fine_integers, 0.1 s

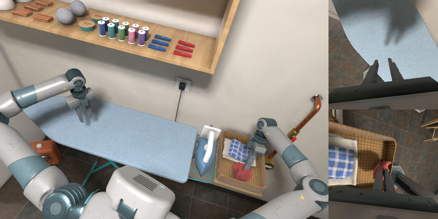R 557 -450 919, -38 0 -92, -92 1 38, 6. L 501 442 1009, 0 0 -100, 87 -50 0, 36. Base. Camera -81 -56 1844, 69 10 -72, 27 -96 11
55735,-44987,91883,19969,-20140,-3981,632,50085,44186,100931,-27209,-15678,48,3591,0,0,0

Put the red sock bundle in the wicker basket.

57075,-44965,88592,19856,-20008,-4185,580,50046,44195,100948,-27221,-15686,57,3591,4,13,-1
